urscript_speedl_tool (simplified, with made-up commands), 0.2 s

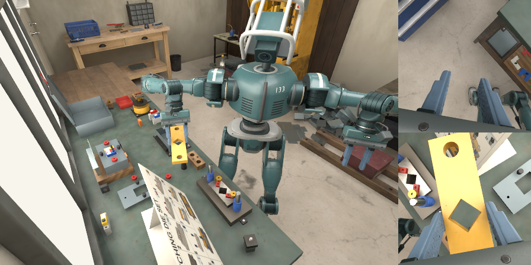R -100 549 665, 6 92 -40, -99 0 -14, 56. L 500 538 508, -11 95 -28, -93 1 38, 38. Base. Camera 788, -2 61 79, 100 3 0

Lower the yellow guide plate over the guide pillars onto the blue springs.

right: speedl(in_tool([0.133, -0.191, 0.061, 0.23, 0.01, -0.49]), a=5)
right: rq_move(149)
left: speedl(in_tool([0.000, 0.000, 0.000, 0.00, 0.00, 0.00]), a=5)
left: rq_move(166)
set_base([0.000, 0.000, 0.00])
